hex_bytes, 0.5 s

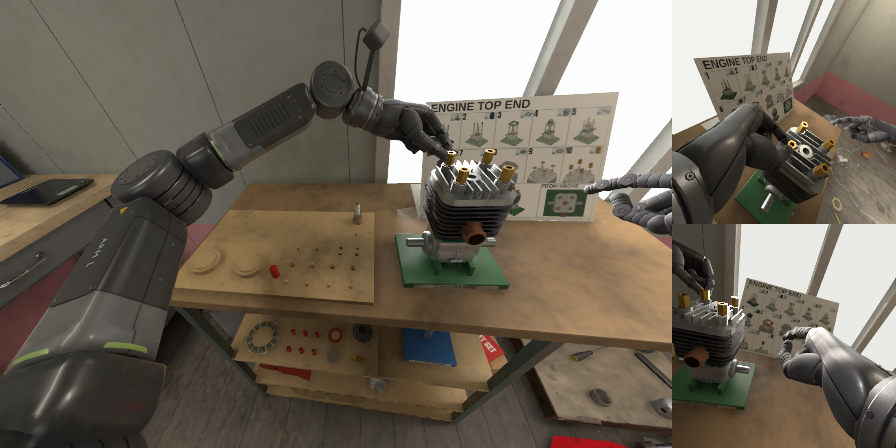R 359 231 231, -32 82 47, 30 -38 87, 0, tips 33 78 94, 29 110 121, 5 40 64, -10 38 59, -22 37 55. L 177 169 380, 58 57 -58, -71 0 -70, 0, tips 15 -41 122, 16 -54 124, 6 -46 63, -10 -43 56, -22 -42 50. Base. Head 25 30. Camera 409, -5 64 77, 100 8 0

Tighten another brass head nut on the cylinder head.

7FB801800800800800FFF8008008008008008008008008008008008008008008008077FE789800800800DF97CAA318D179C5C18E080181B87F80281F84D80B822867800800800800800
